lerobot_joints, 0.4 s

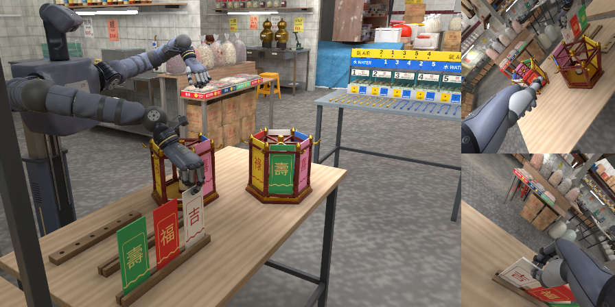R joints 101 33 -117 62 76 -47 53, 751 -290 198, 5 -1 -100, 98 -21 5, 0, tips 15 39 124, 24 53 125, 7 53 125, -9 40 63, -21 39 57. L joints 141 82 -118 116 103 -70 3, 456 333 351, 0 0 -100, -86 51 0, 0, tips 64 -96 80, 22 -63 93, 5 -64 98, -12 -60 93, -30 -54 80. Torso joints 728. Base. Camera 1205 -1152 652, -34 87 -34, 93 36 -1
{"right_j1.pos": 101.0, "right_j2.pos": 33.2, "right_j3.pos": -116.7, "right_j4.pos": 62.4, "right_j5.pos": 76.3, "right_j6.pos": -47.2, "right_j7.pos": 52.6, "right_grip.pos": 0, "right_thumb_x.pos": 15.5, "right_thumb_y.pos": 39.3, "right_thumb_z.pos": 123.9, "right_index_x.pos": 23.7, "right_index_y.pos": 53.5, "right_index_z.pos": 124.8, "right_middle_x.pos": 6.8, "right_middle_y.pos": 53.1, "right_middle_z.pos": 125.5, "right_ring_x.pos": -9.5, "right_ring_y.pos": 40.3, "right_ring_z.pos": 63.0, "right_little_x.pos": -20.9, "right_little_y.pos": 39.5, "right_little_z.pos": 57.1, "left_j1.pos": 140.5, "left_j2.pos": 82.0, "left_j3.pos": -118.2, "left_j4.pos": 115.5, "left_j5.pos": 103.3, "left_j6.pos": -69.8, "left_j7.pos": 3.4, "left_grip.pos": 0, "left_thumb_x.pos": 64.0, "left_thumb_y.pos": -96.1, "left_thumb_z.pos": 79.9, "left_index_x.pos": 22.4, "left_index_y.pos": -62.6, "left_index_z.pos": 93.2, "left_middle_x.pos": 5.0, "left_middle_y.pos": -64.4, "left_middle_z.pos": 98.1, "left_ring_x.pos": -12.0, "left_ring_y.pos": -59.6, "left_ring_z.pos": 93.2, "left_little_x.pos": -30.1, "left_little_y.pos": -54.3, "left_little_z.pos": 80.2, "t1.pos": 727.8, "forward.pos": 0.0, "left.pos": 0.0, "turn_left.pos": 0.0}

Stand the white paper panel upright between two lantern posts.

{"right_j1.pos": 105.0, "right_j2.pos": 33.5, "right_j3.pos": -113.5, "right_j4.pos": 61.8, "right_j5.pos": 79.2, "right_j6.pos": -52.7, "right_j7.pos": 48.1, "right_grip.pos": 0, "right_thumb_x.pos": 17.3, "right_thumb_y.pos": 55.6, "right_thumb_z.pos": 118.2, "right_index_x.pos": 21.8, "right_index_y.pos": 45.4, "right_index_z.pos": 122.2, "right_middle_x.pos": 5.4, "right_middle_y.pos": 44.1, "right_middle_z.pos": 121.5, "right_ring_x.pos": -10.0, "right_ring_y.pos": 40.3, "right_ring_z.pos": 58.8, "right_little_x.pos": -20.7, "right_little_y.pos": 39.9, "right_little_z.pos": 53.8, "left_j1.pos": 140.5, "left_j2.pos": 82.0, "left_j3.pos": -118.2, "left_j4.pos": 115.6, "left_j5.pos": 103.3, "left_j6.pos": -69.8, "left_j7.pos": 3.4, "left_grip.pos": 0, "left_thumb_x.pos": 63.9, "left_thumb_y.pos": -96.1, "left_thumb_z.pos": 80.0, "left_index_x.pos": 22.3, "left_index_y.pos": -62.7, "left_index_z.pos": 93.5, "left_middle_x.pos": 5.0, "left_middle_y.pos": -64.5, "left_middle_z.pos": 98.2, "left_ring_x.pos": -12.1, "left_ring_y.pos": -59.0, "left_ring_z.pos": 92.5, "left_little_x.pos": -30.0, "left_little_y.pos": -53.5, "left_little_z.pos": 80.1, "t1.pos": 728.0, "forward.pos": 0.0, "left.pos": 0.0, "turn_left.pos": 0.0}
